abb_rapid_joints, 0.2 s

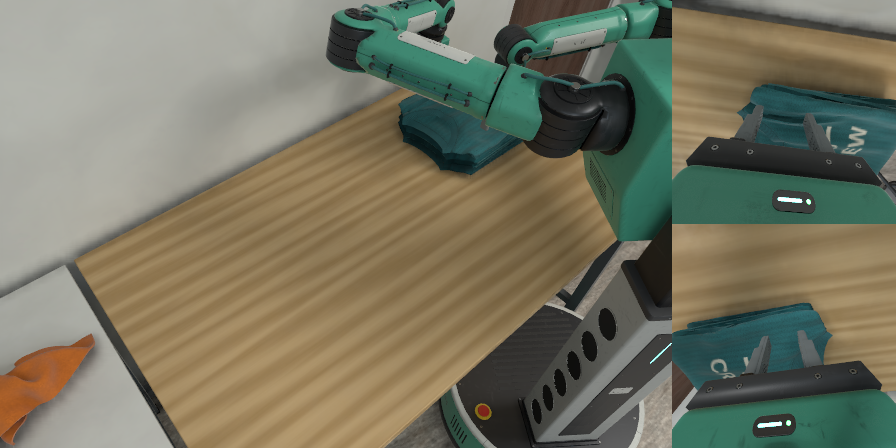R joints 84 -12 -94 90 -96 86 -114, 398 224 149, 0 1 -100, -59 81 1, 40. L joints 97 59 -110 101 87 -75 -105, 588 373 143, 5 4 -100, 54 -84 -1, 60. Torso joints 663. Base. Camera -613 675 989, 64 -4 -77, -6 -100 0
T_ROB_R: MoveAbsJ [83.9,-12.3,-94.3,89.6,-96.0,86.5,-113.8], vmax, fine, tool0;
T_ROB_R: g_MoveTo 40.2;
T_ROB_L: MoveAbsJ [97.2,59.1,-109.9,101.0,87.4,-75.2,-105.0], vmax, fine, tool0;
T_ROB_L: g_MoveTo 60.3;
Set_torso [662.8];
Set_base [0.0,0.0,0.0];

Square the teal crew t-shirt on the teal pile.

T_ROB_L: MoveAbsJ [97.4,59.1,-109.8,101.0,87.6,-75.6,-105.1], vmax, fine, tool0;
Set_base [0.1,0.0,0.0];
